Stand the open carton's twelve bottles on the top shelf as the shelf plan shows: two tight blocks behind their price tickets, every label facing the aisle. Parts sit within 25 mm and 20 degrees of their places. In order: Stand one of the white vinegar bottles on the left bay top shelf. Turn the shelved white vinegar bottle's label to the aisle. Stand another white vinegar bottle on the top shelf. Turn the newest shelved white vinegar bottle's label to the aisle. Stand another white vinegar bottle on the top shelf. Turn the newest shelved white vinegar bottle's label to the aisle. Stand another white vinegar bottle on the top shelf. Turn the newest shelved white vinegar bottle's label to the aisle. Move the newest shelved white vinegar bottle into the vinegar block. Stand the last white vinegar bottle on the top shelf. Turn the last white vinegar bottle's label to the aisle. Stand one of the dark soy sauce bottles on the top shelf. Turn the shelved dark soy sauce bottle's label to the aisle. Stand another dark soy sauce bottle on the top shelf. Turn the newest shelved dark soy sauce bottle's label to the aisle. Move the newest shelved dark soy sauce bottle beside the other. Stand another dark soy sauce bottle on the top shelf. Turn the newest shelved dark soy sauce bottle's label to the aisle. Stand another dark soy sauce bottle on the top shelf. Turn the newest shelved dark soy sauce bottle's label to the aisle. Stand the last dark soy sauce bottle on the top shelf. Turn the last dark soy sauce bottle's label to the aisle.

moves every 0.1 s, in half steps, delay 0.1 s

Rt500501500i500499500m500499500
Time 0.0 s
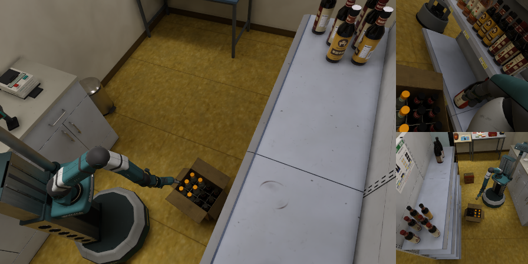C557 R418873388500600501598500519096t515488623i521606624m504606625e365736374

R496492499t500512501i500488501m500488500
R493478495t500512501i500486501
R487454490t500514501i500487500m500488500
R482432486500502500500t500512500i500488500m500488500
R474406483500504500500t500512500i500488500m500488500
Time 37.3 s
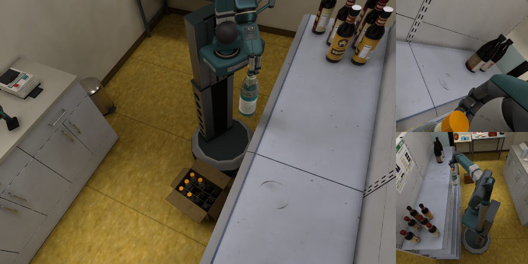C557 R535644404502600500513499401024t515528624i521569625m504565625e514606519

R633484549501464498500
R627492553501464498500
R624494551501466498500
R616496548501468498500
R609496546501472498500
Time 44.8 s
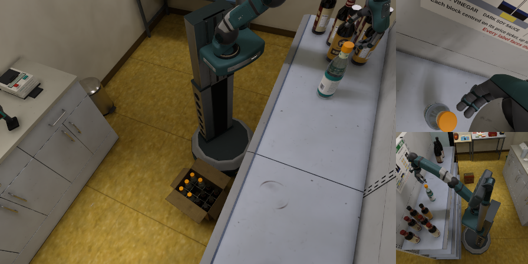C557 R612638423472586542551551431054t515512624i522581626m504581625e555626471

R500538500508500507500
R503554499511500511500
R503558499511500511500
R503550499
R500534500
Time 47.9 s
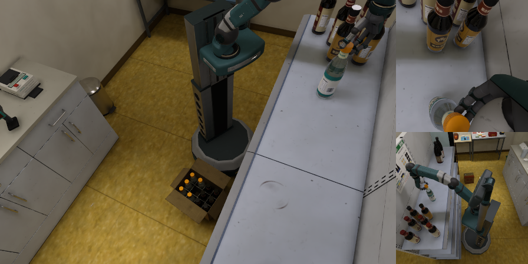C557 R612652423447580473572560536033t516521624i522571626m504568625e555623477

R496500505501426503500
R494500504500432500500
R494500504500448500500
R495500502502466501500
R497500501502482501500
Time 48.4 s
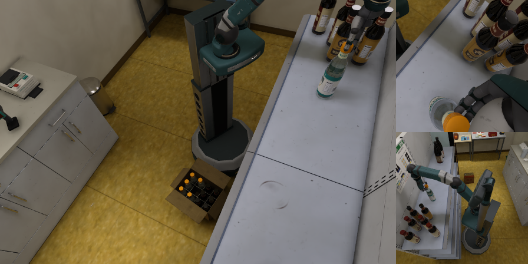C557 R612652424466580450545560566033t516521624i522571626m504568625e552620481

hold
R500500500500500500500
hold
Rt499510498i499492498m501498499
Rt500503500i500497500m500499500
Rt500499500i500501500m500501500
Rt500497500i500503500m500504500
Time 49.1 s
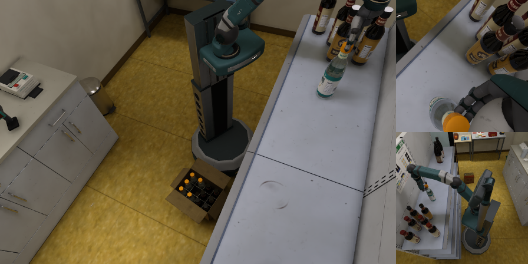C557 R612652424469580449542560568035t516520625i522572626m504568625e552619481

Rt500496500i500505500m500506500
Rt500490499i500511499m500512500
R498496499t500493499i499508499
R498482499t500497500i499504500
R500466500
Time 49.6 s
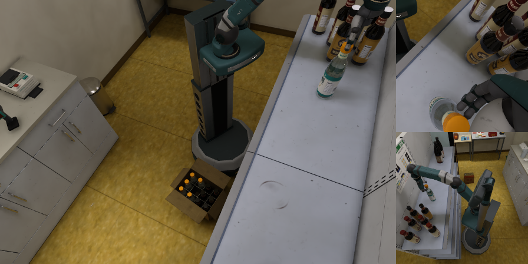C557 R612650424469580449542560568055t515511624i521582625m504581625e552620481

R500446500499500497500i500499500
R496434499497504497500
R479438487494516493500
R457450472495534491500
R431470457497554492500
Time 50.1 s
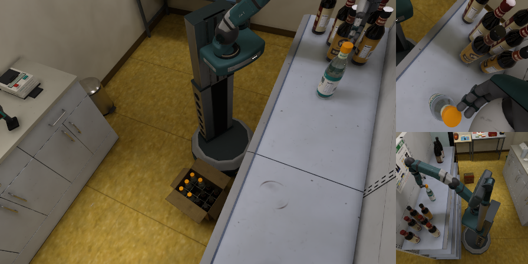C557 R608636421466580450552560560054t515512624i521581625m504581625e554622477

R410488445501572496500
R400498443503580497500
R396500448503582497500
R395498456501582496500
R393498462501582496500
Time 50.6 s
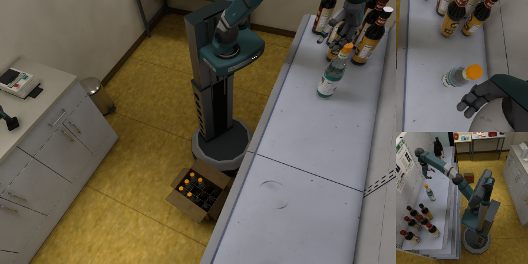C557 R581635409444581484581558511054t515512624i521581625m504581625e541618474

R394498469498580495500
R394498473495580491500
R395498482488578487500
R397496489481576484500
R396496495476576480500
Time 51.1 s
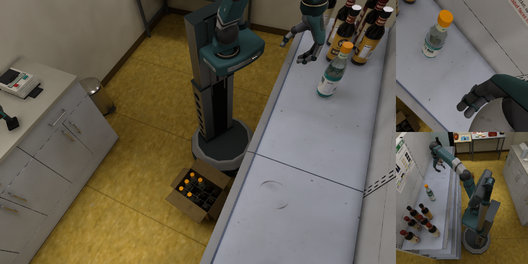C557 R554635405454587518572548449054t515512624i521581625m504581625e526611483

R397496500472576478500
R398496507472574478500
R399496511473572476500
R402498515471570476500
R406498519473566476500
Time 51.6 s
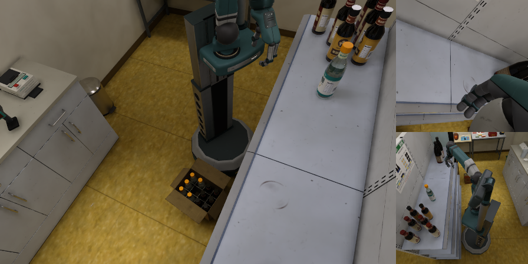C557 R530634407487598516527519406054t515512624i521581625m504581625e515606508

R424498517477552482500
R447500513484536487500
R472500506491518494500
R487500501
hold
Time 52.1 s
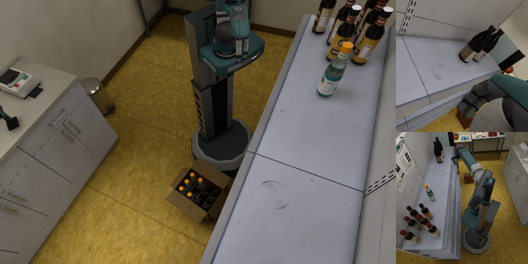C557 R519634410500600506500506400054t515512624i521581625m504581625e515606520

hold
hold
hold
R500502500
R500506500e500506500
R500514500e500514500
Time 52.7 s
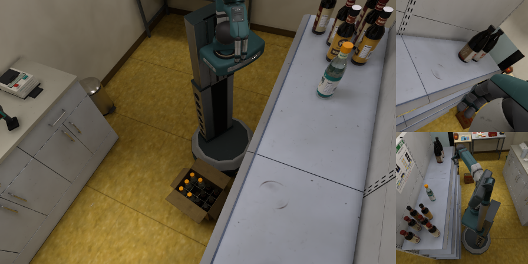C557 R519635409500600506500506400054t515512624i521581625m504581625e515607520

R500520500e500522500
R500528500e500530500
R500534500e500536500
R500542500e499540502
R500548500e499542502
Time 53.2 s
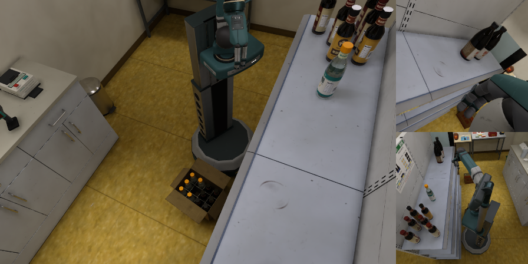C557 R519643410500600506500506400054t515512624i521581625m504581625e515615521

R500554500e500544504
R500548500e499544502
R500542500e500544500
R500544500e500544500
R500544500e500544500
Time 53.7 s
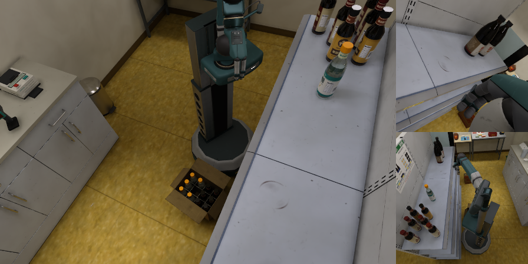C557 R519656410500600506500506400054t515512624i521581625m504581625e515626521

R500542500e500544500
R500542500e500544500
R500542500e500544500
R500544500e500544500
R500546500e500544500
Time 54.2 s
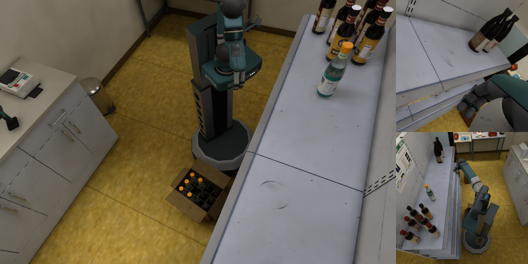C557 R519666410500600506500506400054t515512624i521581625m504581625e515636521

R500544500e500544500
R500542500e500544500
R500542500e500544500
R500544500e500544500
R501544498e500544500
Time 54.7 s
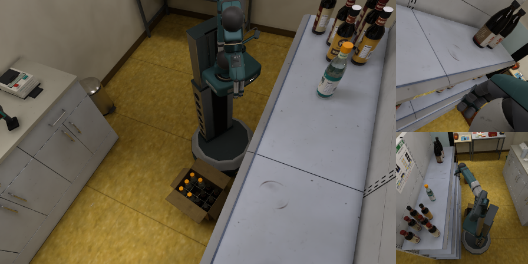C557 R519679410500600506500506400054t515512624i521581625m504581625e515650521

R498544499e500544500
R498542499e500544500
R500540500e500544500
R500542500e500544500
R500546500e499544502
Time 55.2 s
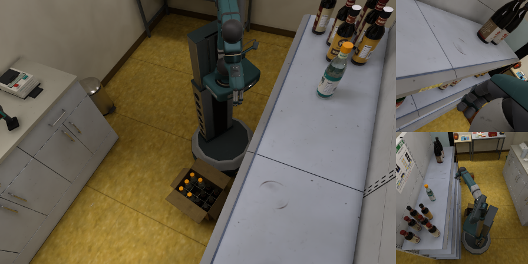C557 R519689409500600505500505400054t515512624i521581625m504581625e515659521

R500544500e499542502
R500542500e499542502
R500542500e500542500
R500542500e500542500
R500542500e500542500
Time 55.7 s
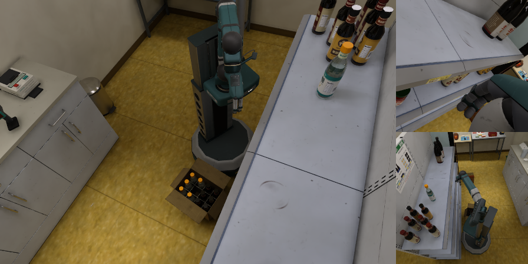C557 R519701410500600506500506400054t515512624i521581625m504581625e515670521

R500540500e500542500
R500540500e500542500
R500542500e500542500
R500542500e500542500
R500544500e500542500
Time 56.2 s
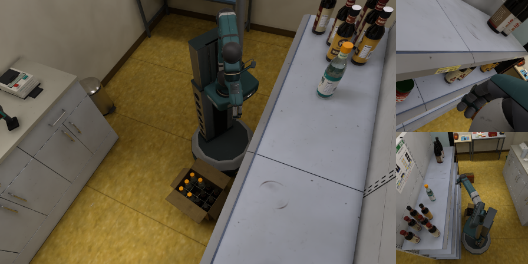C557 R519713410500600506500506400054t515512624i521581625m504581625e515684521

R500542500e500542500
R500538500e500542500
R500532500e501542498
R500528500e499540497
R500522500e501528498
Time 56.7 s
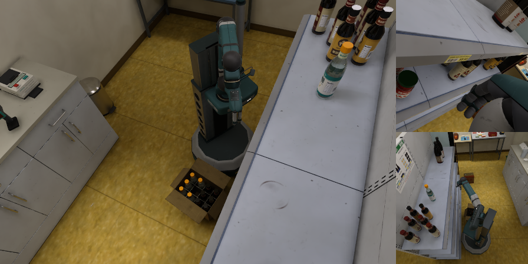C557 R519722410500600505500505400054t515512624i521581625m504581625e515695521

R500514500e500514500
hold
hold
hold
R491522496500502500500t500505500i500495500m500495500
R481548494500506500500
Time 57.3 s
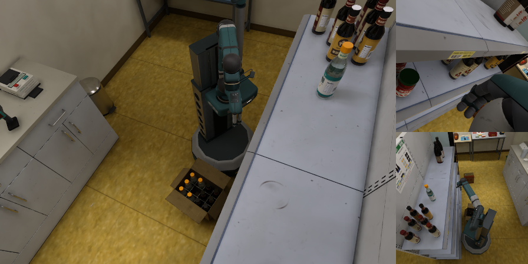C557 R519724409500600505500505400054t515512624i521581625m504581625e515696521

R467582491500510500500t500505500
R454610490502512501500t500507500i500496500
R444632490502516501500t500501500i500499500
R439640491502516501500t500507499i500495500m500497500
R436644494502516501500t499498500i500501500m501500500
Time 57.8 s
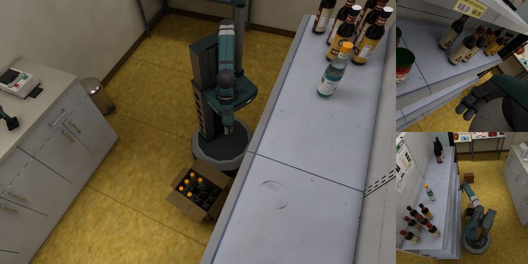C557 R509751407501600507489507401041t516519624i521575625m504576625e517696520

R433644495502516501500
R432644497500518500500m500501500
R434644499500516500500
R433644501502516501500
R433644501502516501500
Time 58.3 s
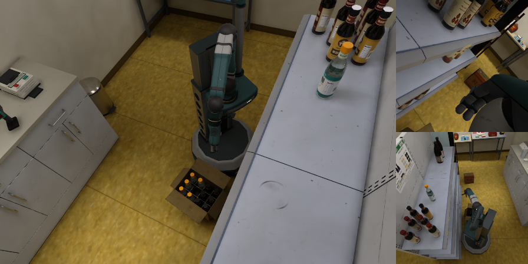C557 R494784406502600508476509403043t515518624i521576625m504576625e515696510

R431644505502516501500
R431642507500516500500
R432642509500516500500
R431644511500516500500
R430642513500516500500
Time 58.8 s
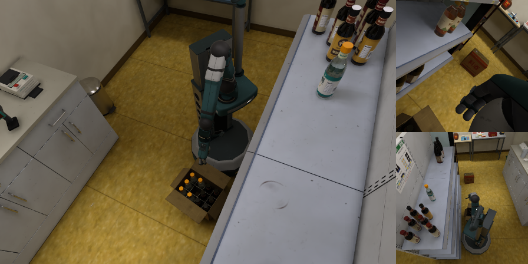C557 R476826408505599510461511409043t515518624i521576625m504576625e501703478

R431642516500516500500
R432642518500516500500
R432642520500516500500
R431642522502516501500
R433642523502516501500
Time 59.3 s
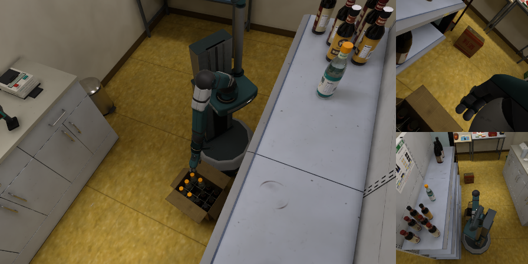C557 R460863412507599511448513416043t515518624i521576625m504576625e480726454

R434642525500516500500
R435642528500518500500
R436644531500516500500
R437642533500516500500
R437642535500516500500
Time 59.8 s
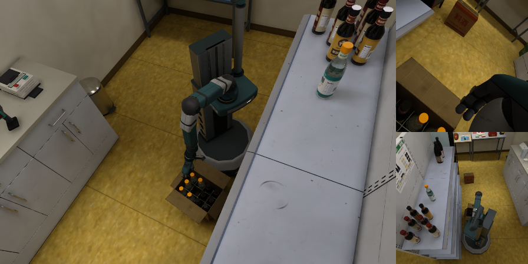C557 R444900419510599511436515425043t515518624i521576625m504576625e461760447

R439640534500516500500
R449638531500512500500
R460632525500510500500
R476622516499506502500
R488608508
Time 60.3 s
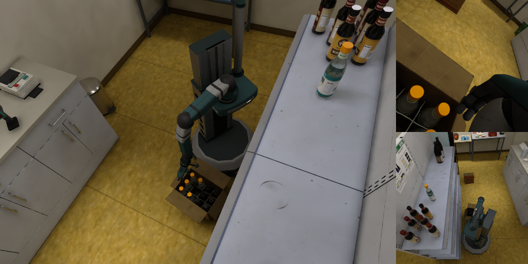C557 R432935426513599511428517433043t515518624i521576625m504576625e454795452

R494582504
R497554503
R497526501
hold
hold
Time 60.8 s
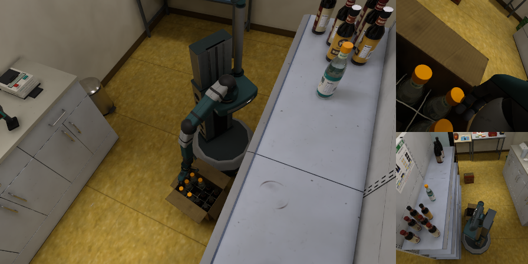C557 R431951427512599511427516433043t515518624i521576625m504576625e456808455

hold
R503512499490500509500
R506524500483500517500
R507536503485500516500
R504540501489500511500
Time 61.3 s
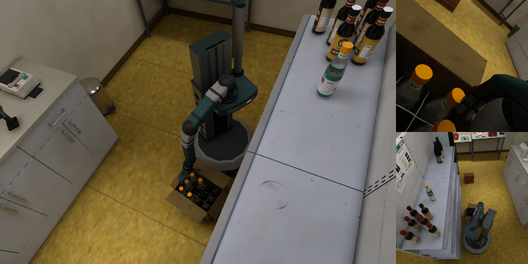C557 R431955427503600503426504432043t515518624i521576625m504576625e458814456

R502536501
R500528500497500503500
R500516500
hold
hold
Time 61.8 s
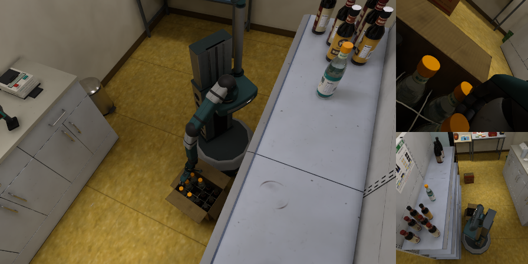C557 R431961427500600500426500432043t515518624i521576625m504576625e460822459

hold
Rt500513500i500488500m500489500
hold
Rt500513500i500488500m500488500
Rt501505499i500498499m500502500
R498500499t502518494i499491496m500500498
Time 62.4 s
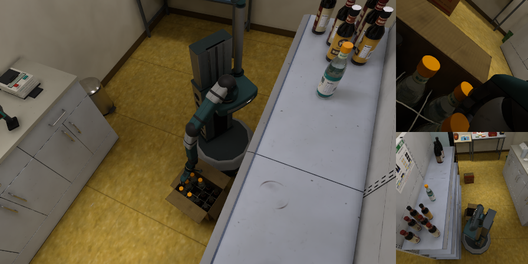C557 R431961427500600500426500432027t514524626i521567626m504565626e460822458

Rt503529488i499484493m501496496
Rt503529488i499480493m501492497
Rt504529489i499477493m500489497
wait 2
Rt504530489m501491497
R500498500
R500490500
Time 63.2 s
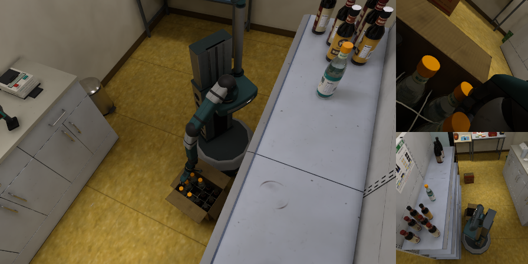C557 R431961427500600500426500432024t514528624i521568625m504566625e460822459

R500476500
R498450499
R498424499
R498398499
R498386499
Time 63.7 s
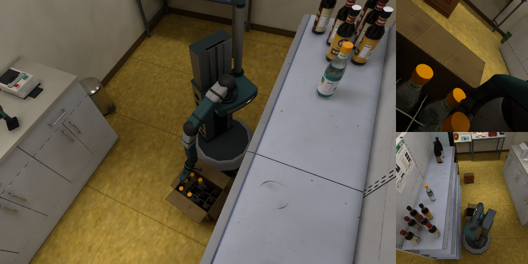C557 R431950427500600500426500432024t515528624i521568626m504566625e456807454

R498382499
R500384500
R500384500
R500384500
R500384500
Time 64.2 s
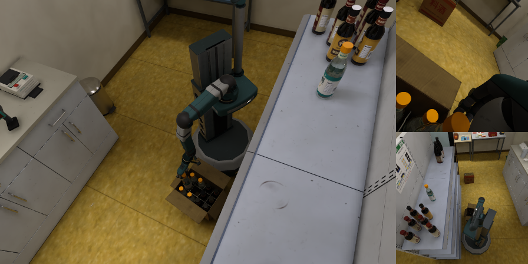C557 R431921427500600500426500432024t515528624i521568626m504566625e453777452

R501384498
R501384498
R500384500
R500382500
R498378499
